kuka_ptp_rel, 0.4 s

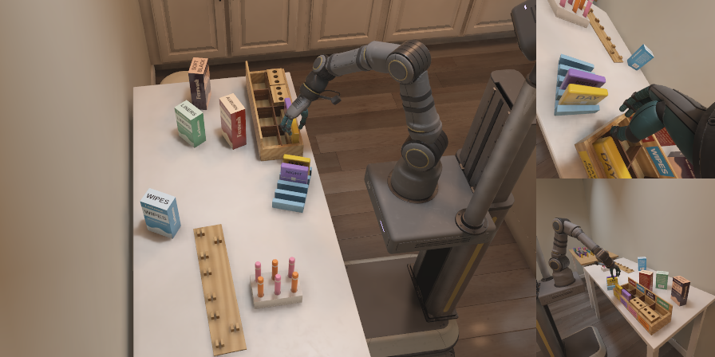R joints 40 16 -13 114 53 54 -110, 377 -231 142, 1 0 -100, 91 41 2, 29, tips 13 19 104, 18 60 105, 3 60 105. Torso joints 575. Base. Camera 639 998 1373, -9 -64 -76, -99 14 1

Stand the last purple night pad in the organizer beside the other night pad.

PTP_REL {A1 -2.58, A2 0.29, A3 2.94, A4 -1.49, A5 -5.11, A6 6.05, A7 -5.32}
GRIP(29.0)
